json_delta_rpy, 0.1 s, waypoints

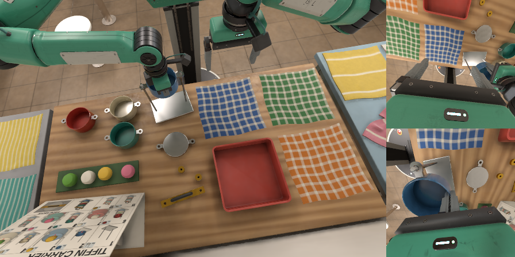R 443 -112 217, 0 0 -100, 98 18 0, 2. L 492 95 378, 0 0 -100, 0 -100 0, 110. Base. Camera 816 -29 763, -36 -1 -93, 14 99 -6

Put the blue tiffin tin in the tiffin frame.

{"right": {"position": {"x": -0.8, "y": -0.3, "z": -43.5}, "rotation": {"roll": -0.1, "pitch": 0.4, "yaw": 0.1}, "grip": 0.00}, "left": {"position": {"x": 0.2, "y": -0.5, "z": -0.2}, "rotation": {"roll": 0.0, "pitch": -0.1, "yaw": 0.0}}, "base": {"forward": 0.4, "left": -0.6, "turn_left": 0.0}}
